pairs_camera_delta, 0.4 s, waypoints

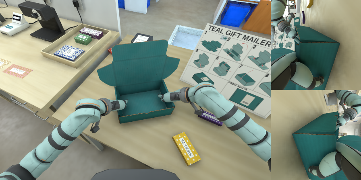R 147 34 625, -6 -3 100, -99 9 -5, 5, tips 11 30 104, 18 46 104, 3 48 104. L -80 67 596, -14 1 99, -98 16 -13, 15, tips 13 -28 103, 18 -55 105, 3 -55 105. Base. Head 0 45. Camera 546, 0 -60 -80

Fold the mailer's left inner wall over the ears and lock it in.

R: position x=+0 y=+0 z=+1 rotation rx=+0.5 ry=-0.4 rz=+0.0 grip=-5 thumb thumb_x=+1 thumb_y=+14 thumb_z=-5 index index_x=-1 index_y=-8 index_z=-3 middle middle_x=+0 middle_y=-1 middle_z=+0 | L: position x=-2 y=+1 z=+1 rotation rx=+3.0 ry=+1.1 rz=+0.8 grip=-15 thumb thumb_x=+2 thumb_y=-16 thumb_z=-5 index index_x=-1 index_y=+12 index_z=-4 middle middle_x=+1 middle_y=+5 middle_z=-1 | base forward=+0 left=+0 turn_left=+0.0
